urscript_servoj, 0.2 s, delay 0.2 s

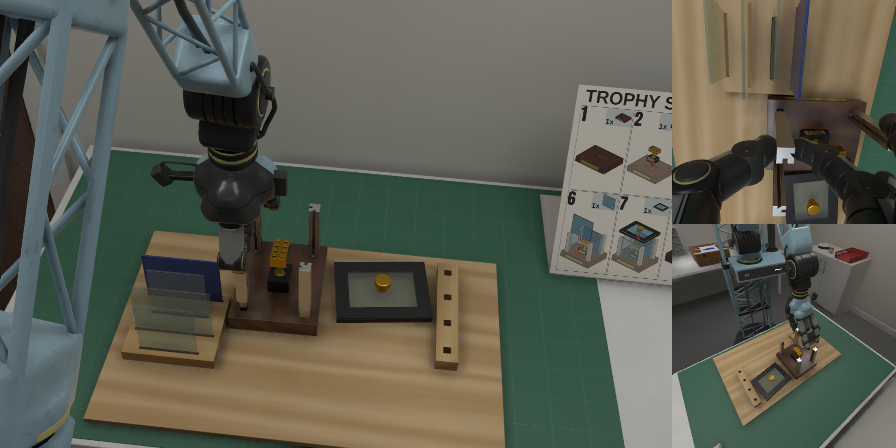R joints 1 29 5 119 -3 29 -5, 633 32 160, 5 2 -100, 98 18 5, 9, tips 0 -17 175, 30 95 176, 0 15 178, -30 102 174. Torso joints 567. Camera -83 -277 963, 70 17 -70, 27 -96 3
servoj([0.0209, 0.5020, 0.0835, 2.0768, -0.0522, 0.5147, -0.0843])
rq_move(241)
set_thumb([0.000, -0.017, 0.175])
set_index([0.030, 0.095, 0.176])
set_middle([0.000, 0.015, 0.178])
set_ring([-0.030, 0.102, 0.174])
set_torso([0.567])

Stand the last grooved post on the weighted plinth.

servoj([0.0188, 0.5203, 0.0812, 2.0756, -0.0542, 0.4976, -0.0827])
rq_move(255)
set_thumb([0.000, 0.011, 0.160])
set_index([0.030, 0.094, 0.176])
set_middle([0.000, -0.028, 0.152])
set_ring([-0.030, 0.109, 0.169])
